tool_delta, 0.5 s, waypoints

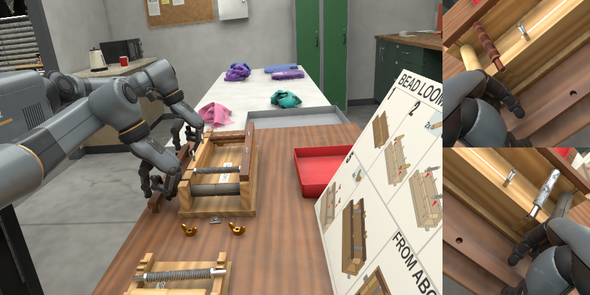R -172 335 669, -28 96 2, 95 28 -11, 15, tips 17 24 123, 25 68 125, 6 44 75, -13 40 66. L -139 333 950, -28 96 4, -95 -28 12, 15, tips 17 -24 123, 25 -69 125, 6 -44 75, -13 -40 66. Camera 370, -4 34 94, 99 10 0

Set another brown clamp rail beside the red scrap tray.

R499504417500500500503t500498500i500502500m500500500r500500500 L499495419501500499502t500502500i500498500m500500500r500500499
